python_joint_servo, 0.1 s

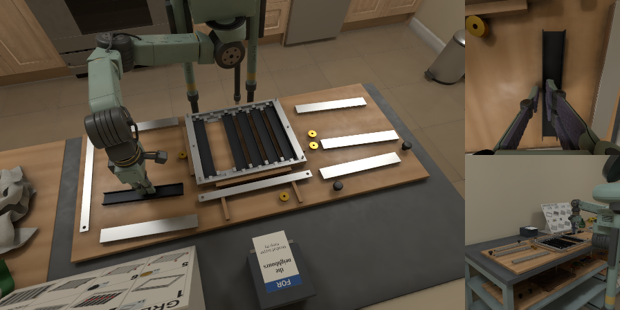R joints 83 104 -80 89 -76 100 -76, 657 -325 920, 0 0 -100, 99 -10 0, 12. Torso joints 583. Base. Camera 1026 -164 1556, -54 12 -84, 24 97 -1
arm.servo_j([1.448, 1.812, -1.393, 1.550, -1.333, 1.748, -1.325])
arm.gripper.move(0.012)
torso.move(0.583)
base.move(0.000, 0.000, 0.000)

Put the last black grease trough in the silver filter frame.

arm.servo_j([1.449, 1.812, -1.393, 1.551, -1.333, 1.748, -1.325])
arm.gripper.move(0.000)
